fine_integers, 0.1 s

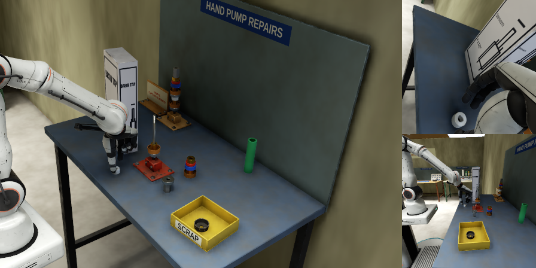R 501 79 50, 0 0 -100, 71 71 0, 53, tips 21 29 177, 34 104 179, 9 103 178, -14 57 94, -30 55 85. Camera -286 -1073 981, 63 59 -50, 71 -70 7
50099,7852,4971,-11991,-29012,66,5312,2069,2911,17705,3402,10383,17854,852,10324,17806,-1380,5660,9407,-2996,5515,8476

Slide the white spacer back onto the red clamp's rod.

50143,7895,3620,-11995,-29008,62,4582,2169,3511,17605,3302,9983,17754,852,10124,17706,-1386,5671,9366,-2996,5515,8376
